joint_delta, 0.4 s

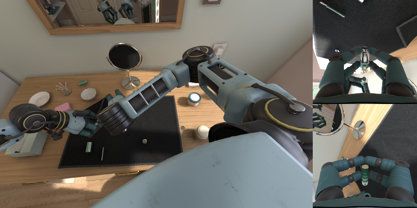R joints 73 24 -98 122 -152 106 87, 448 -69 158, 68 -22 -70, -74 -22 -64, 0, tips 19 -6 108, 19 6 107, -19 13 109, -19 -12 109. L joints 80 50 -98 112 -89 50 64, 431 65 122, 5 -50 -86, 100 10 -1, 14, tips 19 15 130, 19 -15 130, -19 -17 130, -19 16 130. Torso joints 686. Base. Head -31 57. Camera 114 -35 622, 46 -28 -84, -52 -85 0

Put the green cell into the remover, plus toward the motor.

R581363395415541481549500t500499500i500501500m500498499r500502499 L500501501501501500499486t500485494i500527485m500528486r500468480 B500500500
